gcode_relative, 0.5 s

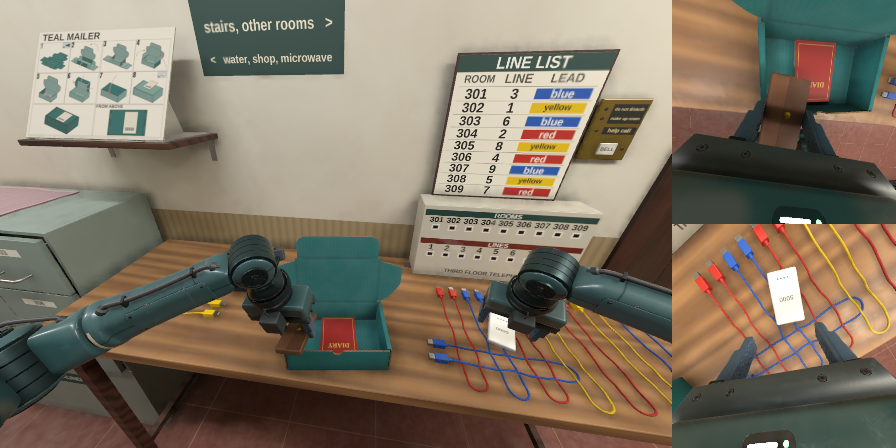R 481 -364 910, 32 -21 -92, -52 -86 1, 82. L 454 78 930, 22 -20 -95, -20 -97 16, 52. Base. Head 0 27. Camera 121 0 1335, 89 0 -45, 0 -100 0

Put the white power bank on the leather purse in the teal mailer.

T2 G91 G1 X32.2 Y-76.2 Z0.5 A9.5 B-0.4 C10.9 S47.4
